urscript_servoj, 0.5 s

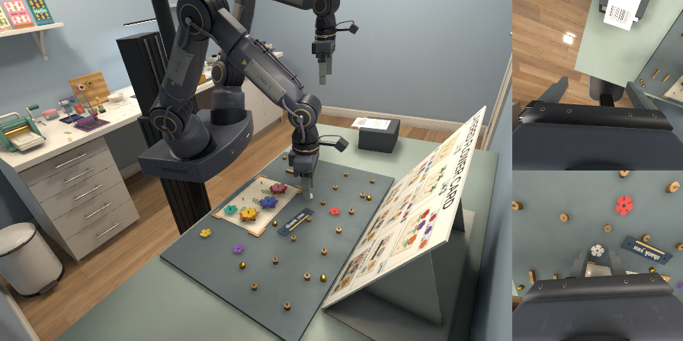R joints -9 40 -20 96 -10 44 -2, 494 -257 40, 0 0 -100, 4 -100 0, 38. L joints -22 23 -9 89 -17 73 19, 469 162 228, 0 0 -100, 0 -100 0, 110. Torso joints 503. Base. Camera 653 -888 522, -37 76 -53, 92 36 -13
servoj([-0.1538, 0.6986, -0.3534, 1.6699, -0.1777, 0.7679, -0.0337]) # right
rq_move(167) # right
servoj([-0.3868, 0.4097, -0.1605, 1.5558, -0.2897, 1.2775, 0.3346]) # left
rq_move(0) # left
set_torso([0.503])
set_base([0.000, 0.000, 0.0000])

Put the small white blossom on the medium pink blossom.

servoj([-0.1405, 0.7344, -0.3520, 1.6772, -0.1797, 0.7205, -0.0345]) # right
rq_move(168) # right
